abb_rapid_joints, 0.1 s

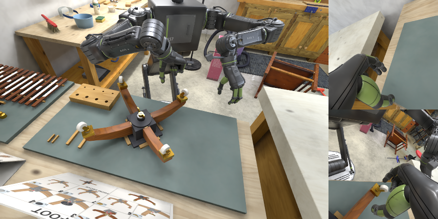R joints 80 42 -58 93 120 -99 -61, 417 -150 1025, -1 3 -100, -48 88 3, 39, tips 15 10 125, 15 84 125, 6 44 71, -10 41 63, -21 39 57. L joints 96 32 -95 111 57 -90 95, 501 101 943, 0 0 -100, -97 -26 0, 56, tips 15 -12 125, 24 -82 125, 7 -83 125, -10 -40 66, -21 -39 59. Torso joints 369. Base. Camera 922 -345 1385, -65 24 -72, 28 96 7
T_ROB_R: MoveAbsJ [80.0,42.4,-58.1,92.9,120.2,-98.7,-60.7], vmax, fine, tool0;
T_ROB_R: g_MoveTo 39.2;
T_ROB_R: Set_thumb [15.4,10.2,124.7];
T_ROB_R: Set_index [15.1,84.5,125.5];
T_ROB_R: Set_middle [6.0,44.3,70.8];
T_ROB_R: Set_ring [-10.0,41.1,63.0];
T_ROB_R: Set_little [-21.5,39.3,56.7];
T_ROB_L: MoveAbsJ [96.1,32.3,-94.8,111.4,57.2,-89.7,94.8], vmax, fine, tool0;
T_ROB_L: g_MoveTo 55.6;
T_ROB_L: Set_thumb [15.4,-11.7,124.6];
T_ROB_L: Set_index [23.9,-82.0,125.3];
T_ROB_L: Set_middle [6.7,-82.6,125.2];
T_ROB_L: Set_ring [-10.2,-40.2,65.6];
T_ROB_L: Set_little [-21.2,-39.2,59.3];
Set_torso [369.3];
Set_base [0.0,0.0,0.0];

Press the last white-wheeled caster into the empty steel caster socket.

T_ROB_R: MoveAbsJ [80.6,45.1,-57.6,92.4,121.4,-101.3,-62.3], vmax, fine, tool0;
T_ROB_R: g_MoveTo 39.5;
T_ROB_R: Set_thumb [14.6,9.4,124.8];
T_ROB_R: Set_index [15.2,84.8,125.4];
T_ROB_R: Set_middle [6.2,43.3,74.0];
T_ROB_R: Set_ring [-10.0,41.1,65.0];
T_ROB_R: Set_little [-21.2,39.7,57.5];
T_ROB_L: MoveAbsJ [95.6,32.2,-95.2,111.4,56.6,-89.3,95.1], vmax, fine, tool0;
T_ROB_L: g_MoveTo 55.7;
T_ROB_L: Set_thumb [15.3,-11.8,124.6];
T_ROB_L: Set_index [23.9,-82.8,125.3];
T_ROB_L: Set_ring [-10.3,-40.1,65.6];
T_ROB_L: Set_little [-21.5,-39.2,58.7];
Set_torso [374.2];
